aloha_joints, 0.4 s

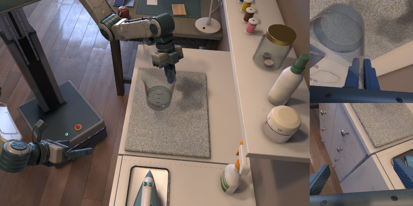R joints 48 2 53 51 -97 66, 754 -110 133, 2 76 -65, 86 33 40, 110. L joints 44 10 80 14 -99 -3, 770 309 203, 43 -7 -90, 6 100 -5, 7. Torso joints 862. Camera 1216 -183 929, -44 41 -80, 65 76 3
[0.774, 0.170, 1.395, 0.237, -1.722, -0.051, 0.06, 0.839, 0.043, 0.924, 0.897, -1.698, 1.152, 1.00, 0.862]

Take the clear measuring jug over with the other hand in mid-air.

[0.821, 0.028, 1.303, 0.240, -1.705, -0.302, 0.00, 0.803, 0.037, 0.916, 1.064, -1.618, 1.412, 1.00, 0.863]
